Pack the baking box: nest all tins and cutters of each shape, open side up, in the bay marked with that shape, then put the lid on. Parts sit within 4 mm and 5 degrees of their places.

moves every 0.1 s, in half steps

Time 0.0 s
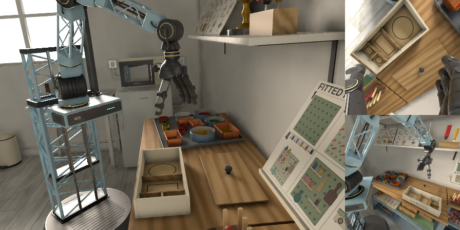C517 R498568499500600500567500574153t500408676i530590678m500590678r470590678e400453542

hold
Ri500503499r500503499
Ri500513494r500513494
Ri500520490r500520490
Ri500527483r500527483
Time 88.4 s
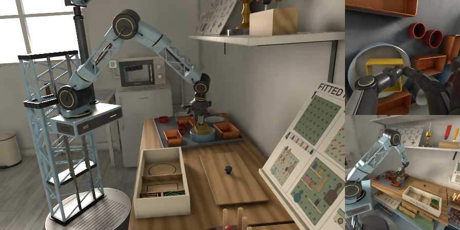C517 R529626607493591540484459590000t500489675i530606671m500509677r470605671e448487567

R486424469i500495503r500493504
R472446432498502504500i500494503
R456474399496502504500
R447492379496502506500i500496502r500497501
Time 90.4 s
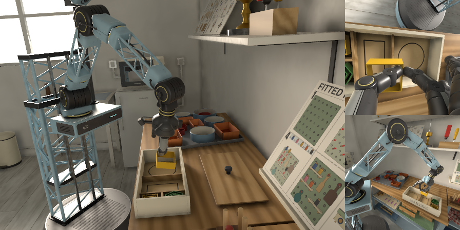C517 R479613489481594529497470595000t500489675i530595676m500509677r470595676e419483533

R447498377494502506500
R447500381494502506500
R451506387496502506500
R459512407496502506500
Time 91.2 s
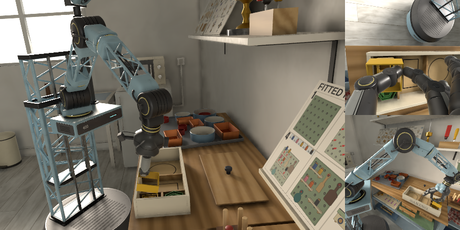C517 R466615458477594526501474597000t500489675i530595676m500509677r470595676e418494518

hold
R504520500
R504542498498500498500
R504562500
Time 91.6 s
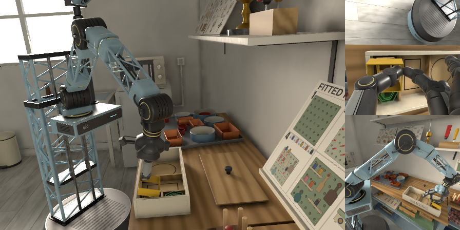C517 R467621457477594525500475597000t500489675i530595676m500509677r470595676e419496517

R500562500
R500558502
R500552500
R500538498
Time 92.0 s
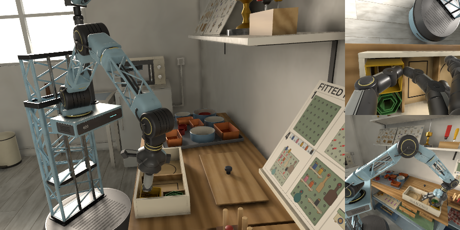C517 R467632458477594525500475597000t500489675i530595676m500509677r470595676e421501514

R500526498
R500512498
R500504498
hold
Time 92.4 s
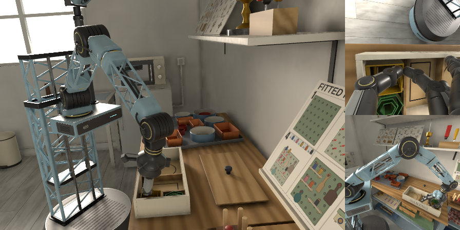C517 R467635458477594525500475597000t500489675i530595676m500510678r470595676e422503513

hold
Rt500508497i500499500m500488495
Rt500503499i500499500m500496499
Rt500499500i500501500m500500501
Ri500501500m500500499
Rt500499500m500500499
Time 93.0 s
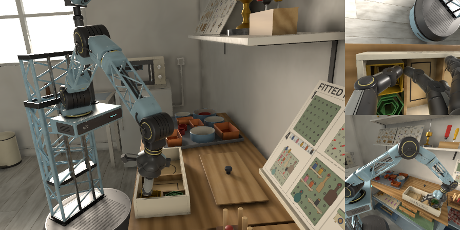C517 R467635458478594525500475597001t500488676i530596676m500512678r470595676e421503513

Rt500499500m500500499
Rt500497500m500502500
Rt500495500i500509495m500504499r500510495
Rt500495500i500517491m500504500r500519489
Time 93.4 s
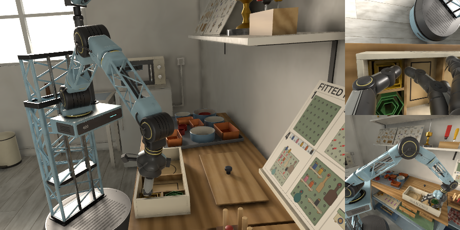C517 R467635457478594525500475597007t500485676i530600674m500515678r470600674e422503513

Rt500496500i500517490r500520488
R500498500i500516489r500518488
R500490500i500512491r500511492
R500478500i500510492r500507494e501490510
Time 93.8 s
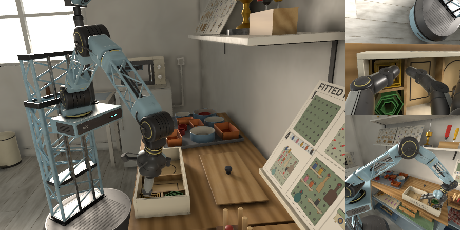C517 R467634457478594525500475597011t500482676i530621660m500516678r470621660e421502513

R500464500
R500460502i500502498r500503498
R498472500
Ri500502498
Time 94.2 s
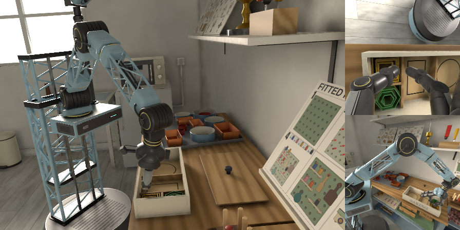C517 R467627457478594524500475597012t500482676i530622659m500516678r470625657e420499515

Ri500503497
hold
R500496502
R503474510i500504496
R509452525
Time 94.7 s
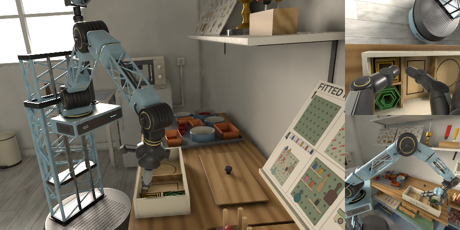C517 R467626458478594525500475597012t500482676i530622659m500516678r470625657e420498516

R522458563502500498500
R536482600
R545498623504500498500
R547498629504500496500
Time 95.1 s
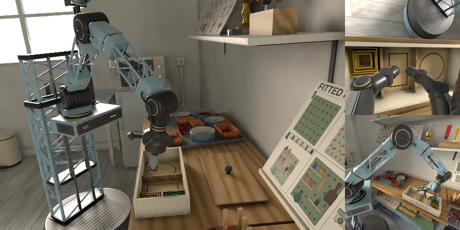C517 R473621476479594526500474596012t500482676i530622659m500516678r470625657e420489525

R545500627e513464555
R545502627502500496500e515468555
R549502629504500496500e515472551
R545500627504500496500
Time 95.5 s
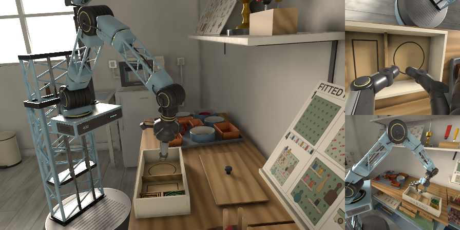C517 R482621502481594527499472596012t500482676i530622659m500516678r470625657e422482536

R545502625504500496500
R545502625504500496500
R545502627504502496500
R545500627504502496500
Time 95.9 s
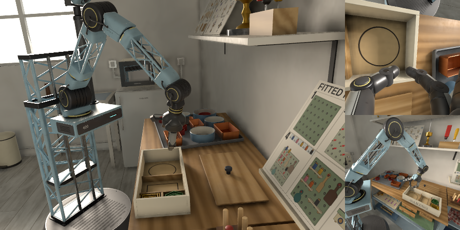C517 R490621525483594529499470596012t500482676i530622659m500516678r470625657e425478545

R545500627504500496500
R545502625504500496500e521492545
R545502625
R545500627504500496500
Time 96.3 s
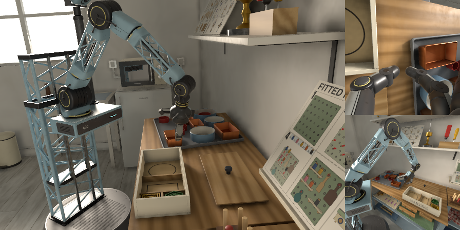C517 R500622554485594531499469595012t500482676i530622659m500516678r470625657e429477555

R545500627504500496500
R545502625504500496500
R545502627504500496500
R545500627504500496500
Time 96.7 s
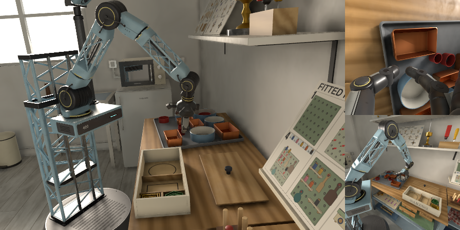C517 R508622580487594533498467594012t500482676i530622659m500516678r470625657e434477563

R545500625502500496500e529506548
R545502627502500494500e531508550
R545502627504500494500e531510548
R545500625
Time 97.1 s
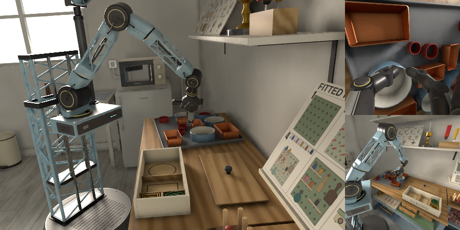C517 R517622607490593535497465594012t500482676i530622659m500516678r470625657e440479573

R545502625504502496500
R545502627504502496500
R545502627504500494500
R547500627
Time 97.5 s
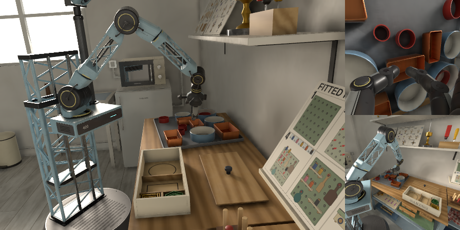C517 R526623633492593537497463593012t500482676i530622659m500516678r470625657e447483583

R545502627502500496500e534524562
R543502625504502496500e533528560
R543502625504502494500e538536540
R545502625e543546519
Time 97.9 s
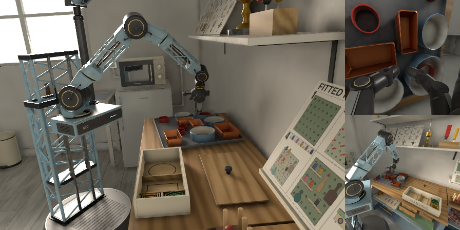C517 R534623659493592538497461592012t500482676i530622659m500516678r470625657e455489595

R545500623502500494500e550558505
R545502625504500494500e554568503
R536502598e544558505
R519502551e524532501
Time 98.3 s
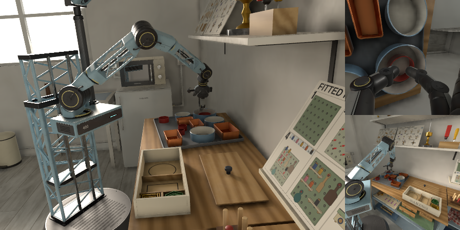C517 R543624684495592540496460592012t500482676i530622659m500516678r470625657e465502597

hold
hold
hold
hold
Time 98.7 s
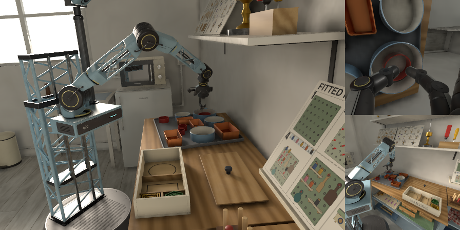C517 R543624685496592540496460591012t500482676i530622659m500516678r470625657e466503597

R500500498
Re507512480
Re512520467
Re512522463
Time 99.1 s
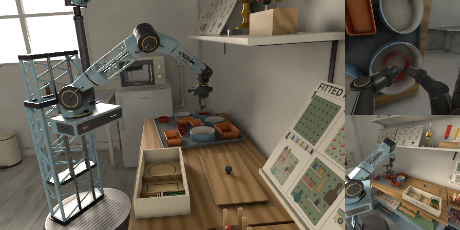C517 R543624685496592540496460591012t500482676i530622659m500516678r470625657e467505594

Re512522465
R500500502e514524469
R511502525e516526497
R519506553502502498500e520530529
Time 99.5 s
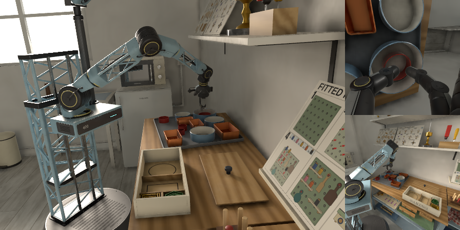C517 R544624686497591540496459591012t500482676i530622659m500516678r470625657e470509589

R524516574e525540544
R524522568e523542543
R516516543e516530529
hold
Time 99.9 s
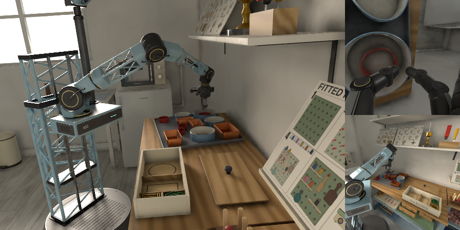C517 R548628700497591541496459591012t500482676i530622659m500516678r470625657e474517598

hold
hold
R502522500500500498500
R504542498500500496500
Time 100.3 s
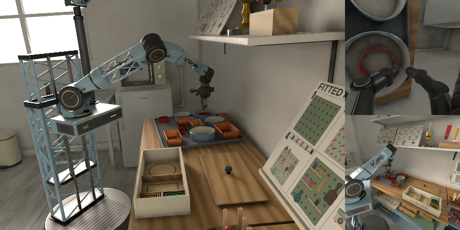C517 R548629700498591541496459591012t500482676i530622659m500516678r470625657e474518598

R504548498
R502538500e512526493
R500528500
R500526498
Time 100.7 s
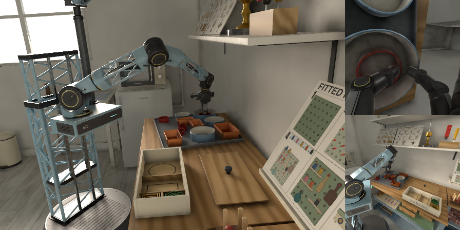C517 R549637700499591541495459591012t500482676i530622659m500516678r470625657e477523597

R498516498
hold
hold
R500498500
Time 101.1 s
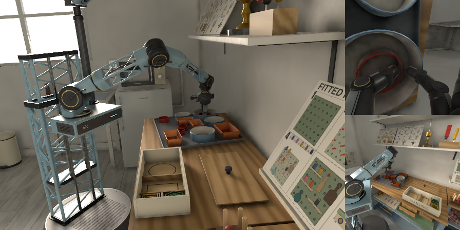C517 R549639699499591541495459591012t500482676i530622659m500516678r470625657e477524597

Rt500501500i500503497m500498500
Rt500504500m500495500
hold
Rt500504500i500503497m500495500
Rt500504500m500495500
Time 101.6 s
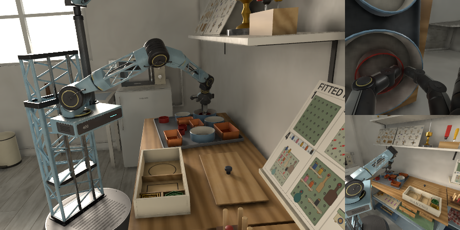C517 R549639699499591541495459591005t500485676i530621660m500512678r470625657e477524597

Rt500504500m500495500
Rt500501500m500498499
Rt500504498i500502498m500492496r500497502
Rt500508496i500499501m500486493r500493506
Rt500511495i500495504m500483492r500493506
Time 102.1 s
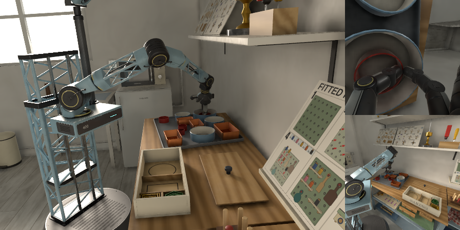C517 R549639699499591541495459591000t500487675i530619662m500509678r470621660e477524597

R500496500i500493505r500492506
R500480500i500492506m500483492r500492506
R500458500i500492505r500492506
R500436500i500492505r500492505
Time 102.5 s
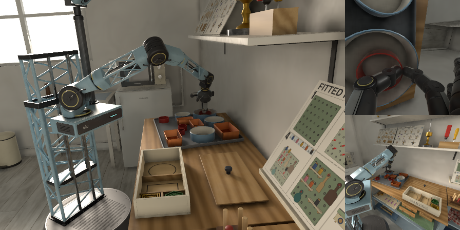C517 R549634700499591541495459591000t500488675i530609669m500508677r470611668e476521597

R498426500i500494504r500492505
R494420498i500493504m500485493r500492505
R481424491498500500500i500495503r500492504
R445448477494500500500
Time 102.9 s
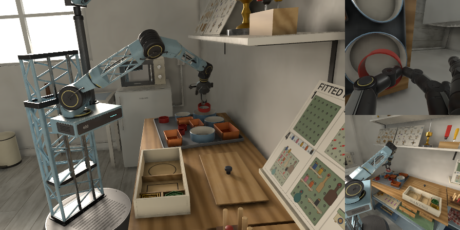C517 R546618698500591540495460591000t500488675i530602674m500508677r470600674e472512595

R406478462488500501500
R381500451484500501500i500499500r500496502
R375510447484500501500
R373514446484500501500i500498501r500497501
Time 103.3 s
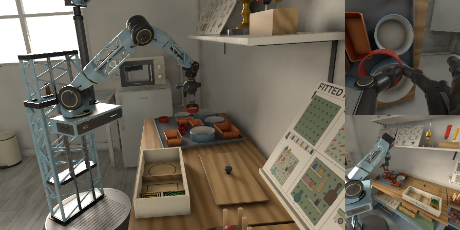C517 R523619688500595531495469595000t500488675i530600674m500508677r470596676e460495592

R375516445482500503500i500497501
R375514447482500503500
R377516449482500503500
R385526451484502501500t500511495i500497501
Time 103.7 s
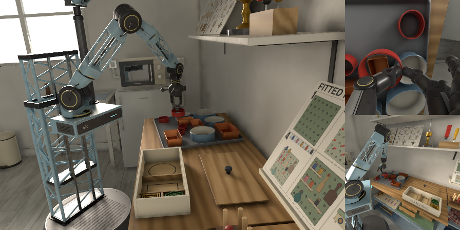C517 R498622676500598520496480598000t500488675i530597675m500508677r470595676e445480593

R396536456486500501500
R418544465488500501500
R441542475492500502500
R469528486
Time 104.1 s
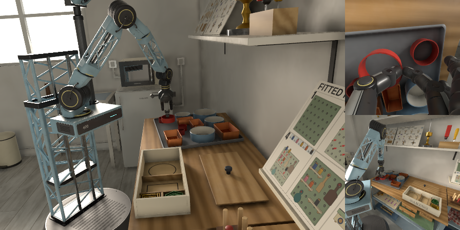C517 R483630669501599514497486599000t500488675i530595676m500508677r470595676e439474598

R488510495498500502500
hold
hold
R502512500498504502500e512510505
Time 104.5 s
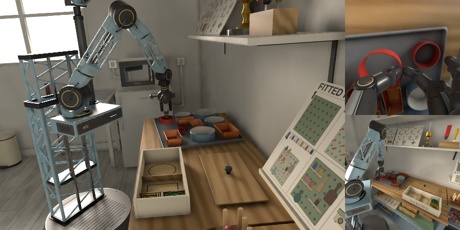C517 R482631669500599513497487599000t500488675i530595676m500508677r470595676e439474598

R502524500496510502500e522518505
R502532500e526522502
R500528500e522520499
R498526498e520518497
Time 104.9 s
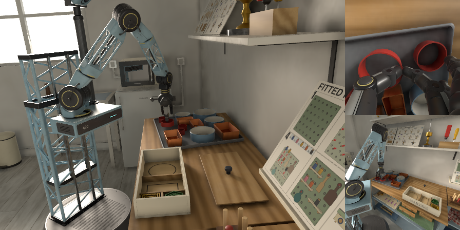C517 R483637669500599512501488599000t500488675i530595676m500508677r470595676e443478599

R500524500m500486494e518516497
hold
R500504500
hold
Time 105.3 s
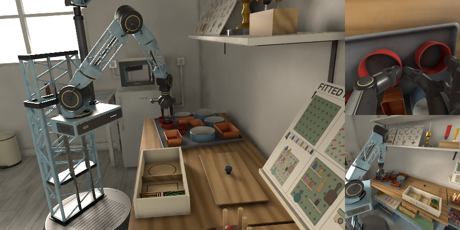C517 R483640669500599512501488599000t500488675i530595676m500508677r470595676e446481598

hold
R500500500t500508497m500489496
Rt500503499m500496499
Rt500499500m500500499
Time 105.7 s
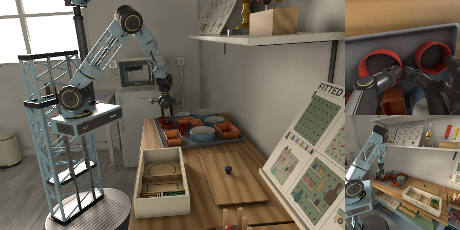C517 R482640669500599512501488599000t500487676i530595676m500509678r470595676e446481599

Rm500501500
Rt500499500
Rm500501500
Rt500497499m500503499
Rt500495499m500504499
Rt500497500m500503500
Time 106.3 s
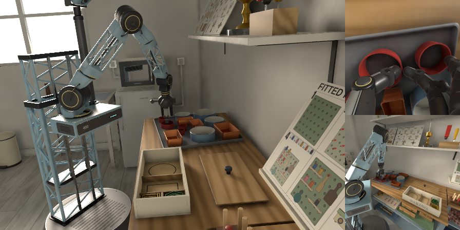C517 R482640669500599512501488599005t500484675i530595676m500512677r470595676e446481599

Ri500514493m500504501r500514493
R500498500i500520489r500517491
R500490500i500520488r500516490
R500478500t500499500i500516489r500516489
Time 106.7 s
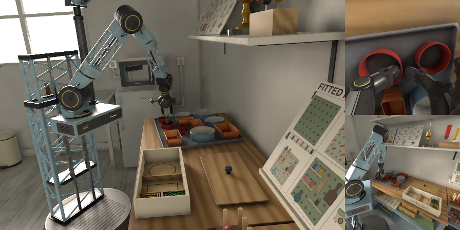C517 R483639669500599512501488599010t500482676i530613666m500515678r470610668e445480598

R500464500i500511491r500513491
R500460498r500509493
R500472500
Ri500502498r500503497
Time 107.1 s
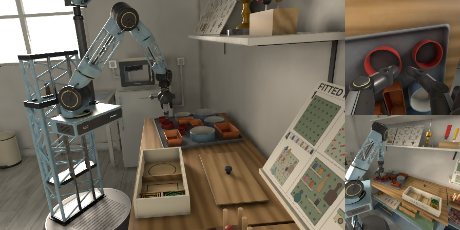C517 R483632669500599512501488599011t500481676i530623658m500516678r470622659e441477596

hold
hold
Rr500504497
Re507506486
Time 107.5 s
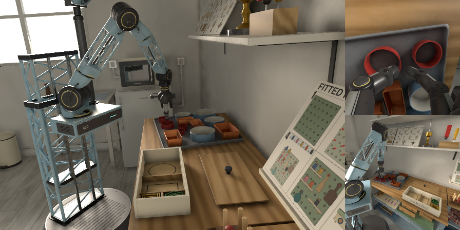C517 R483632669500599512501488599011t500481676i530624657m500516678r470623659e442477596

Rr500502498e513510477
Re516514471
Re516514473
Re516516473
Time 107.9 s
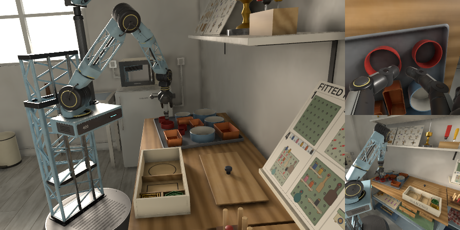C517 R483632669500599512501488599011t500481676i530624657m500516678r470625657e445480591

R500500498e516516471
Re516518471
Re516518471
Re516520471
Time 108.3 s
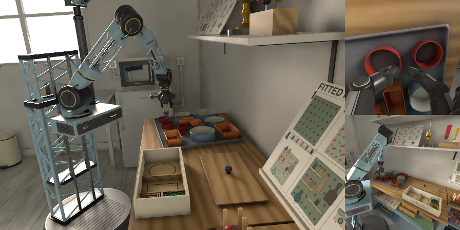C517 R483632669500599512501488599012t500481676i530624657m500516678r470625657e448483585

Re516522469
Re518522469
Re518524469
Re518526469
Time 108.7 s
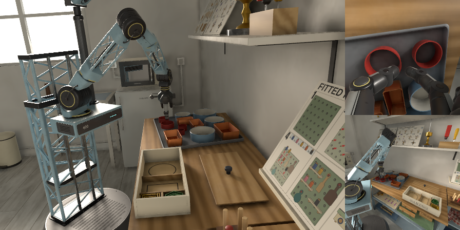C517 R483632669500599512501488599012t500481676i530624657m500516678r470625657e452488579

R500500498e518528469
Re518528469
Re518530469
Re520532469
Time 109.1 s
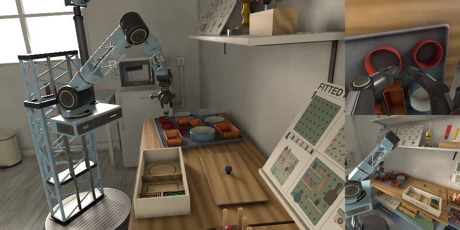C517 R483632669500599512501488599012t500481676i530624657m500516678r470625657e455493573

Re520534469
Re520536469
Re518538469
Re518538469
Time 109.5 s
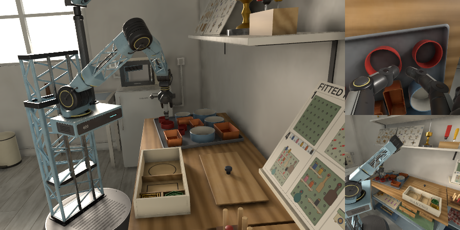C517 R483632669500599512501488599012t500481676i530624657m500516678r470625657e459500567

Re520540471
Re520542471
Re518544471
Re518546471
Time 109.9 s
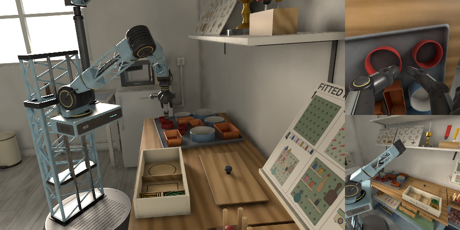C517 R483632669500599512501488599012t500481676i530624657m500516678r470625657e463509561

Re518548473
Re518548473
Re517550475
Re517552477
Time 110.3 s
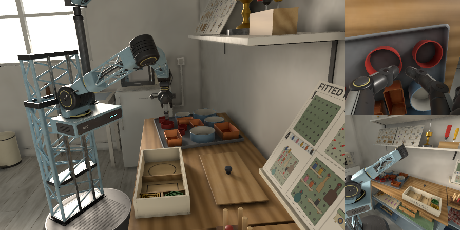C517 R483632669500599512501488599012t500481676i530624657m500516678r470625657e467519555

R500502498e517554477
Re517558479
Re515556481
Re515558485
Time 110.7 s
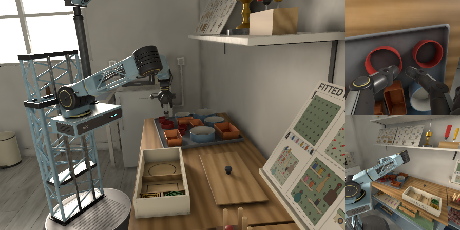C517 R483632669499599512501488599012t500481676i530624657m500516678r470625657e470530551

R500498502e513554485
R510486505500502500500e510534497
R525472512498504500500e507504510
R555474527496510500500e514492535
